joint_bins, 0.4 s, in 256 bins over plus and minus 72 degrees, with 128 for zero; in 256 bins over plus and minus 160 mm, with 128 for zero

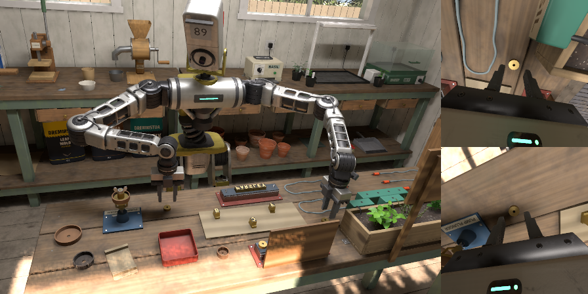R joints 72 56 -87 127 -105 86 -102, 337 -193 878, 0 0 -100, 13 99 0, 40. L joints 92 52 -110 73 -83 73 110, 516 366 878, 0 0 -100, 100 0 0, 40. Torso joints 412. Base. Camera 1263 -335 1616, -83 29 -48, 28 96 9

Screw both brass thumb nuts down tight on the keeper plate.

121 127 124 125 119 122 128 80 121 126 127 125 127 122 128 79 128 128 128 128
